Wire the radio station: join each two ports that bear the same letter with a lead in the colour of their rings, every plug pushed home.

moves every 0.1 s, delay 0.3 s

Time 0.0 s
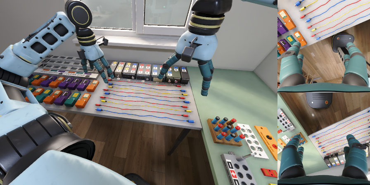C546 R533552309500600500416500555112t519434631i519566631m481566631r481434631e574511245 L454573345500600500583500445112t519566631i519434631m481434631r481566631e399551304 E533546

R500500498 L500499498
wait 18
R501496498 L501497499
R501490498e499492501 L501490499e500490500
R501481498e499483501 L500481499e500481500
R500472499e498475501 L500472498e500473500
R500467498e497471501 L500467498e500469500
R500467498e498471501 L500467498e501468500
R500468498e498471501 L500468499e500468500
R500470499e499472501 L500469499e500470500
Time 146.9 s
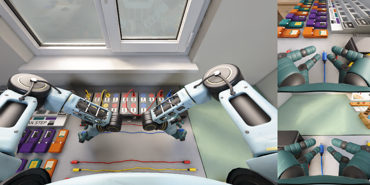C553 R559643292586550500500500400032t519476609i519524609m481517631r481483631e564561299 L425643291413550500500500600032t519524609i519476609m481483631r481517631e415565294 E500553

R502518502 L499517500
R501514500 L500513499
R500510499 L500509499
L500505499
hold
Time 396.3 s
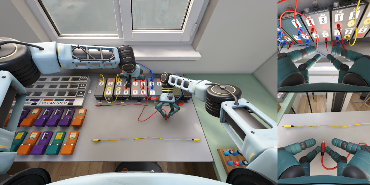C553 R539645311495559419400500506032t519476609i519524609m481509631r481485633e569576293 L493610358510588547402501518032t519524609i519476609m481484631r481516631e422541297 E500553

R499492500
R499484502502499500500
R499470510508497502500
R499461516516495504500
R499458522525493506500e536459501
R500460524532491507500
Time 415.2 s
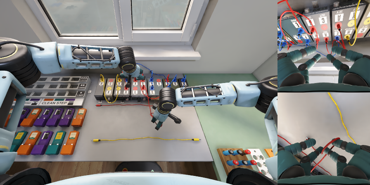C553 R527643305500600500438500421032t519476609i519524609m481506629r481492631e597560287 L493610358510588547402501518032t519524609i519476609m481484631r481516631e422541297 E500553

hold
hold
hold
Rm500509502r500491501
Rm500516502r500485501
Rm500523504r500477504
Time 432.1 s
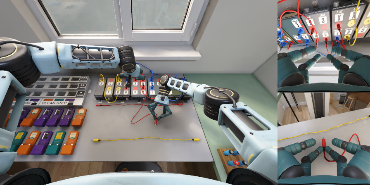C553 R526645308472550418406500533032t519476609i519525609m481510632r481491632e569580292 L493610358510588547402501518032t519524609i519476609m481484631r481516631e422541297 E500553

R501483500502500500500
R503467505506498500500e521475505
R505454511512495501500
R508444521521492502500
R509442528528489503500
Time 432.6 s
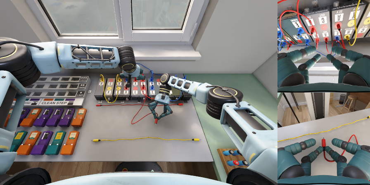C553 R526642309472551419406500533032t519476609i519525609m481510632r481491632e571578292 L493610357510588547402501518032t519524609i519476609m481484631r481516631e422541297 E500553

R510444536533487503500
R510448541535486503500e517457500
R510454547536486504500e512461499
R511459551536486504500e508465499
R511465555536486504500e507472497
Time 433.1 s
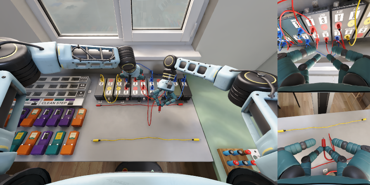C553 R529621319479574436402488518032t519476609i519525609m481510632r481491632e583562294 L493610358510588547402501518032t519524609i519476609m481484631r481516631e422541297 E500553

R511470558536486503500e504478498
R511478561537486503500e503486499
R511485563537486503500e503492499
R511499565537486503500e503500499
R511514564537486503500e504509499
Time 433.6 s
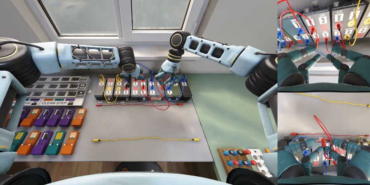C553 R534607342483596476402481491032t519476609i519525609m481510632r481491632e587549293 L493610358510588547402501518032t519524609i519476609m481484631r481516631e422541297 E500553

R509533556537486503500
R507549546535487503500
R505557532529489503500
R503557520522492502500
R501546509514495501500
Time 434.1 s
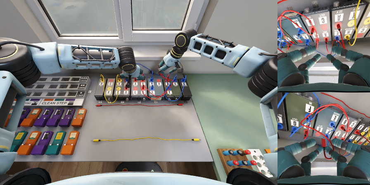C553 R538611368480596520407488464032t519476609i519525609m481510632r481491632e589549292 L493610357510588547402501518032t519524609i519476609m481484631r481516631e422541297 E500553

R500533503
R500520500
hold
R500505498
R500503498
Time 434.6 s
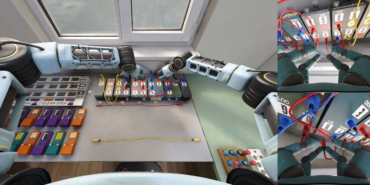C553 R539629376475588540412496453032t519476609i519525609m481510632r481491632e591560290 L493610357510588547402501518032t519524609i519476609m481484631r481516631e422541297 E500553

hold
hold
hold
hold
R499503499502500502500
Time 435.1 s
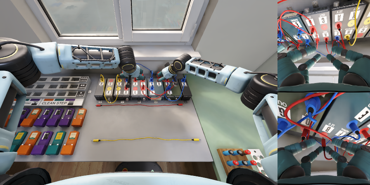C553 R539631376475588541412496454032t519476609i519525609m481510632r481491632e591561290 L493610357510588547402501518032t519524609i519476609m481484631r481516631e422541297 E500553

R499506498502500503500
R499507498502500503500e500503500
R499506498
R499504499501500501500
hold
hold
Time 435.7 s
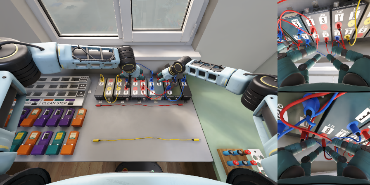C553 R539633376472586542412495453032t519476609i519525609m481510632r481491632e592562289 L493610357510588547402501518032t519524609i519476609m481484631r481516631e422541297 E500553

hold
R500500499
R500501499
R499502499
R499503499
R500503498
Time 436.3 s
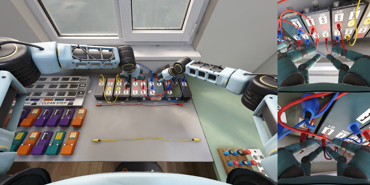C553 R539634376472586543412494453032t519476609i519525609m481510632r481491632e592562289 L493610357510588547402501518032t519524609i519476609m481484631r481516631e422541297 E500553

R500503497
R499503497
R498503498
R498503500
R499503502
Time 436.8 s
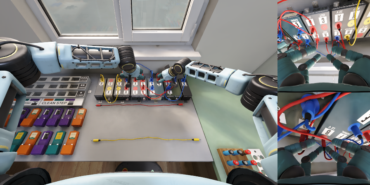C553 R539635376472586543412494453032t519476609i519525609m481510632r481491632e591563290 L493610358510588547402501518032t519524609i519476609m481484631r481516631e422541297 E500553

R500503501
R502503499
R501503498
R500503497
hold
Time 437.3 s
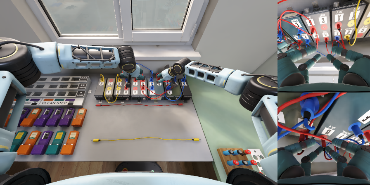C553 R538635377472586543412494453032t519476609i519525609m481510632r481492631e591563290 L493610358510588547402501518032t519524609i519476609m481484631r481516631e422541297 E500553

hold
hold
R499501498
R499499498
R499499497
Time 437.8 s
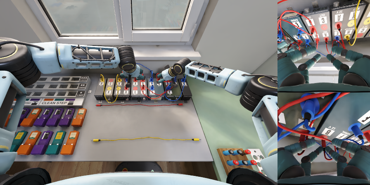C553 R538635376472585544412494453032t519476609i519525609m481510632r481492631e591563290 L493610358510588547402501518032t519524609i519476609m481484631r481516631e422541297 E500553

R498500497
R499500497
R500501497
R500501499
R500501501
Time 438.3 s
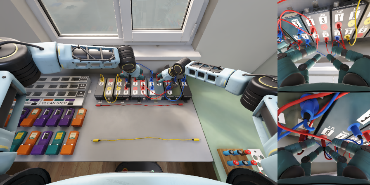C553 R538635376472586543412494453032t519476609i519525609m481510632r481492631e591563289 L493610358510588547402501518032t519524609i519476609m481484631r481516631e422541297 E500553

R500501501
R500502499
hold
R500503498
R500503498
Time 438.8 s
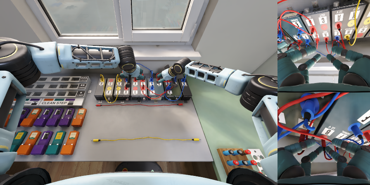C553 R538635376472586543412494453032t519476609i519525609m481510632r481492631e591563290 L493610358510588547402501518032t519524609i519476609m481484631r481516631e422541297 E500553

hold
R499503498
hold
hold
hold
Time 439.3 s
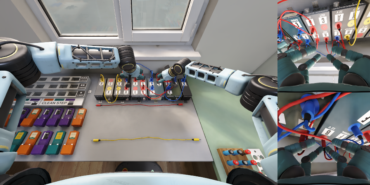C553 R538635376472586543412494453032t519476609i519525609m481510632r481492631e591563290 L493610358510588547402501518032t519524609i519476609m481484631r481516631e422541297 E500553

R500503498
R501504498
hold
R501505497
R500505497
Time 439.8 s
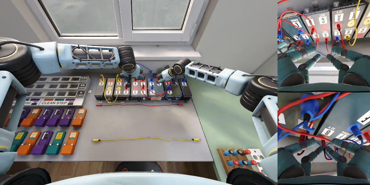C553 R538635376472585544412494453032t519476609i519525609m481510632r481492631e591563290 L493610358510588547402501518032t519524609i519476609m481484631r481516631e422541297 E500553

R499505498
R498505500
R499505501
R500505501
R501505500
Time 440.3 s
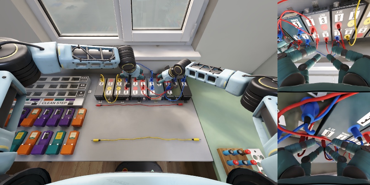C553 R539636376472585544412494453032t519476609i519525609m481511632r481492631e592564290 L493610358510588547402501518032t519524609i519476609m481484631r481516631e422541297 E500553

R501505499
R500504498
hold
R499503498
hold
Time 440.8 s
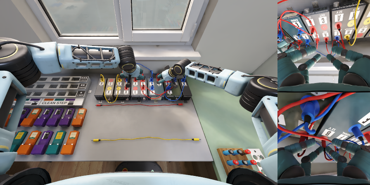C553 R539636376471585544412494453032t519476609i519525609m481511632r481492631e591564290 L493610358510588547402501518032t519524609i519476609m481484631r481516631e422541297 E500553

R500503499
hold
hold
hold
R500506499
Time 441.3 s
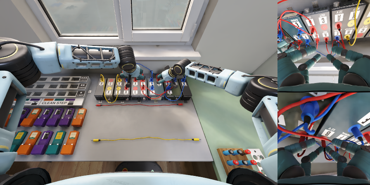C553 R539636376472585544412494453032t519476609i519525609m481511632r481492631e592564290 L493610358510588547402501518032t519524609i519476609m481484631r481516631e422541297 E500553

R501509500
R501514499
R502518499
R502520499
R501520500
R500518500
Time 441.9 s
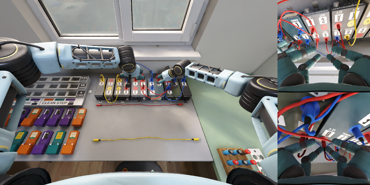C553 R539637377471585544412494453032t519476609i519525609m481511632r481493631e591564290 L493610358510588547402501518032t519524609i519476609m481484631r481516631e422541298 E500553

R499517500
hold
R499515500
R498499502
R499488499
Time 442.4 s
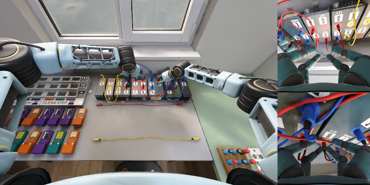C553 R539639378471584545412494453032t519476609i519525609m481513633r481492630e591566291 L493610359510588547402501518032t519524609i519476609m481484631r481516631e423541299 E500553

R499487500
hold
R499492500r500507497
hold
hold
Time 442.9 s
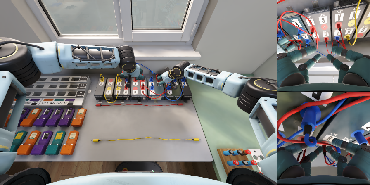C553 R539639376472586543412494453032t519476609i519525609m481513633r481491632e590566289 L493610358510588547402501518032t519524609i519476609m481484631r481516631e422541297 E500553

hold
Rm500503500r500490500
Rm500504500r500487499
Rm500505500
Rr500494500
Rm500500499r500501501
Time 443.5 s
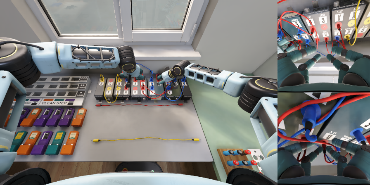C553 R539638376472586543412494453032t519476609i519525609m481513633r481489631e591565289 L493610358510588547402501518032t519524609i519476609m481484631r481516631e422541297 E500553

Rr500504501
hold
Rm500499499
hold
hold
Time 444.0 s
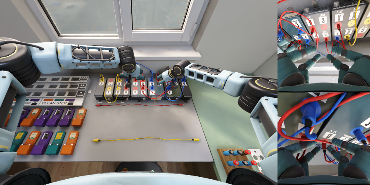C553 R539638376472586543412494453032t519476609i519525609m481516632r481483631e591565289 L493610357510588547402501518032t519524609i519476609m481484631r481516631e422541297 E500553

R498499498500508500500e496495504
R496499497500515500500
R495499496500522500500
R494499496500524500500
R494499497500525500500
R494499498500525500500
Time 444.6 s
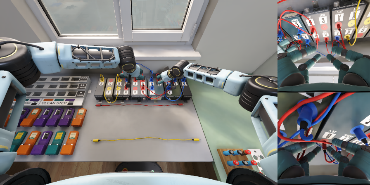C553 R538638376476586545408494462032t519476609i519525609m481515632r481485632e590564290 L493610357510588547402501518032t519524609i519476609m481484631r481516631e422541297 E500553

R494499498500525500500
R494499498501524500500m500500499
R495499498501518500500
Rm500500498
Rm500500499
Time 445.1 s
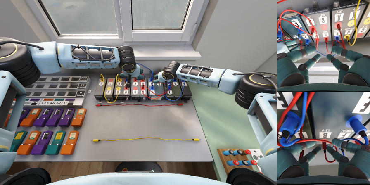C553 R537638375492586550400494495032t519476609i519525609m481515632r481485632e587562292 L493610358510588547402501518032t519524609i519476609m481484631r481516631e422541297 E500553

hold
Rm500500501
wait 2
R500492498 L495502497
R500483497499500500500 L489505494
R501466495498499500500e507481500 L479510489
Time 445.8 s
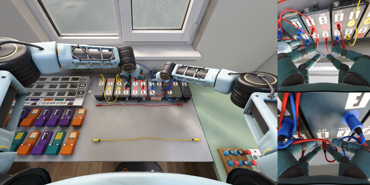C553 R536638375499586551400494507033t519476609i519525609m481515631r481485632e584563293 L493610357510588547402501518032t519524609i519476609m481484631r481516631e422541297 E500553

R502450492497498499500 L469514484
R506437485495496499500 L459518480
R511432477493494498500 L453521478
R518437465491493498500 L451523477497501501500e462505481
R525449454490492498500 L451523477493501502500
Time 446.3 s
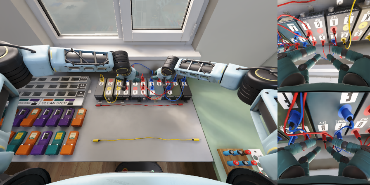C553 R537627374498587550400495506033t519476609i519525609m481515631r481485632e587558292 L486613354510588547402501518032t519524609i519476609m481484631r481516631e417541295 E500553

R532470445490492498500 L451523478490501503500
R538493440489492497500e542491464 L451523478489501503500
R540515440489492497500 L450524478488501503500e473506480
R540531443489492497500 L450525479488501503500e475506480
R539544450489492498500 L449526480488501503500e478507481
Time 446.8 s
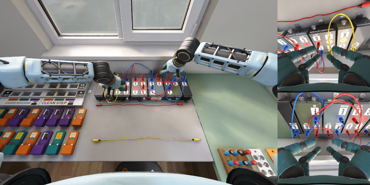C553 R545607358496592539400497496033t519476609i519525609m481515631r481485632e600547285 L467622346509591541402501519032t519524609i519476609m481484631r481516631e402543288 E500553

R538554458489492498500 L450527481488501503500e482508483
R536561470490492498500 L451529482488502503500e484508484
R532564481490493497500 L454529484489502503500
R525560492493494498500 L461529487492501502500
R518552499495496498500 L469528490
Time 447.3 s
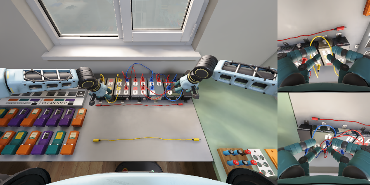C553 R561622338496596526401499486033t519476609i519525609m481515631r481485632e614549271 L446633338506596526402500521032t519524609i519476609m481484631r481516631e391546280 E500553

R510539502e494510507 L480523494498500501500e495514495
R505527501e493510508 L489517496e498514498
R502515500 L495510498
R501507499500500500500
hold
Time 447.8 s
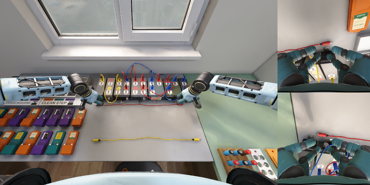C553 R569643336496598517402500479033t519476609i519525609m481515631r481485632e614556270 L433644334504598517402500522032t519524609i519476609m481484631r481516631e387550275 E500553

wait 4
R500499500 L501499499
hold
hold
hold
R500504500 L500503500
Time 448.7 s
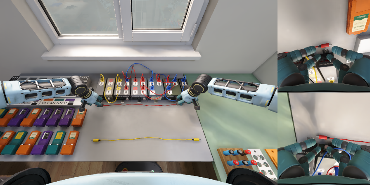C553 R569646336496598517402500479033t519476609i519525609m481515631r481485632e613558271 L432646334504598517402500522032t519524609i519476609m481484631r481516631e386553274 E500553

R500509500500499500500 L500508501
R500516500 L500515503
R499521500500498500500 L500520503
R500523496500498500500 L501522500500499500500
R500521491500497500500 L500522495
R501515482 L501516487
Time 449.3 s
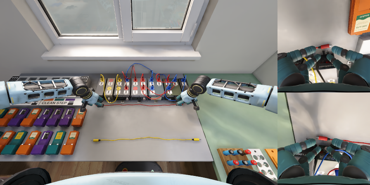C553 R570649336496598517402500478033t519476609i519525609m481515631r481485632e612559272 L433649335504598517402500522032t519524609i519476609m481484631r481516631e387554275 E500553

R500508476 L500509480
R500503472 L500503475
R499500472 L500501474
R500500476r500500499 L500500478
R500499482 L500499483
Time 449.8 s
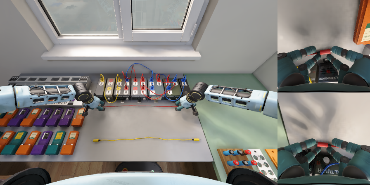C553 R569656331496598517403500475033t519476609i519525609m481515631r481485631e612561271 L433656331504598517402500521032t519524609i519476609m481484631r481516631e388557276 E500553

R500497489 L500497489
R500494494 L500494494e496502494
R500490498499498498500 L500490497498502502500e498501497
R500487499497495496500 L500487499496505504500
R500486501492488490500 L500486501491512510500
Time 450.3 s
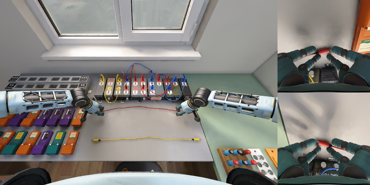C553 R569655324496598517403500475033t519476609i519525609m481515631r481485631e616561267 L433655324504598517402500521032t519524609i519476609m481484631r481516631e385557272 E500553

R500487502487481483500 L500487502487519516500
R500488503484476479500 L500488503483524521500
R499489503482474476500e467494540 L500489503482526523500
R499488503482474476500e463494540 L501489503481526523500
R498489502482473475500e459496539 L502489502481526523500
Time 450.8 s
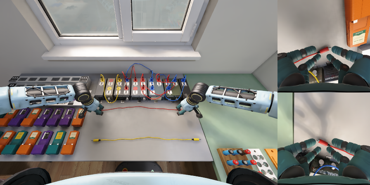C553 R570651324506599508408509462033t519476609i519525609m481515631r481485631e614560270 L432651324494600508407491535032t519524609i519476609m481484631r481516631e387556275 E500553

R497489502482473476500e457498536 L503489502481527524500
R495490502482473476500 L504490502481527524500
R494491502482474476500r500500501 L506491502481527524500
R493492502483474475500 L507492502482526523500
R492494501483473475500 L508493502482526523500
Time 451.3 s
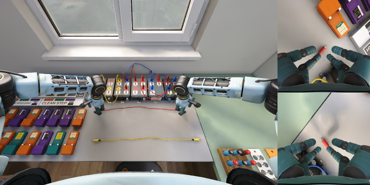C553 R570647325538592492434521428033t519476609i519525609m481515631r481485631e601558284 L432647325462592491431479569032t519524609i519476609m481484631r481516631e401555288 E500553

R491495501483473476500 L509495501482527523500
R490497500483474476500 L510497501482527523500
R490498500483475477500 L510498501482526523500e550514509
R490499500485477479500 L510499500484522520500
R491500500487481483500 L509500499487519517500
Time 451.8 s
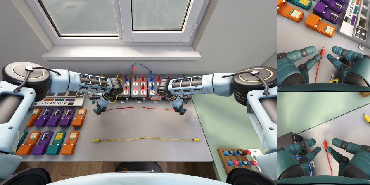C553 R568644325569572492472516405033t519476609i519525609m481515631r481485631e583559294 L434644326431572489468484594032t519524609i519476609m481484631r481516631e420557296 E500553

R493500499491487488500 L507500499491513512500
R495500498495492493500 L505500498495508507500
hold
L501500499
hold
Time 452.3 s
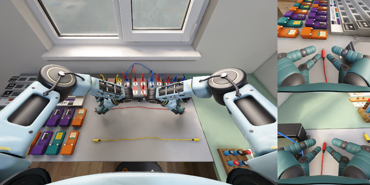C553 R565643326586552501501501400033t519476609i519525609m481515631r481485631e568564297 L437643326414552498497499600032t519524609i519476609m481484631r481516631e436562299 E500553

hold
hold
R502503500500503500500 L498502500500498500500
R503506501500506500500 L497506500500496500500
R504511502500511500500 L496511501500493500500
R504515502500515500500 L496515501500491500500
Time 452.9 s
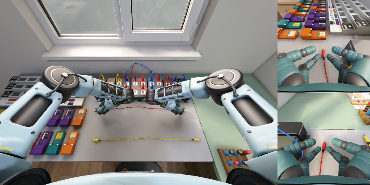C553 R564644326586550503503500400033t519476609i519525609m481515631r481485631e567564297 L438644326413550499499500600032t519524609i519476609m481484631r481516631e437563299 E500553

R503517501500513500500 L497517501500492500500
R501518500 L498518500
R501514499 L499514499
R500510499 L500510499
L500506499
